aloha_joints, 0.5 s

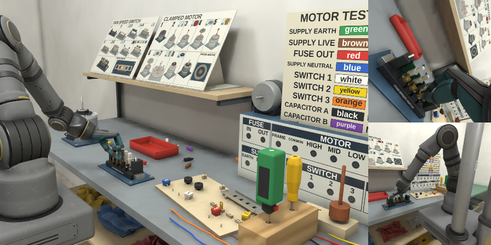R joints -97 27 -45 131 -70 41 118, 392 182 67, 27 -36 -89, 94 -9 32, 0, tips 13 35 105, 14 44 106, 6 37 56. Torso joints 502. Base. Camera -135 -810 442, 61 76 -23, 78 -63 0
[-1.695, 0.477, -0.791, 2.278, -1.219, 0.721, 2.068, 0.00, 0.013, 0.035, 0.105, 0.014, 0.044, 0.106, 0.006, 0.037, 0.056, 0.502, 0.000, 0.000, 0.000]

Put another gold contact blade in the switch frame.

[-1.706, 0.525, -0.792, 2.287, -1.249, 0.696, 2.152, 0.00, 0.014, 0.040, 0.103, 0.015, 0.039, 0.103, 0.006, 0.037, 0.056, 0.502, 0.000, 0.000, 0.000]
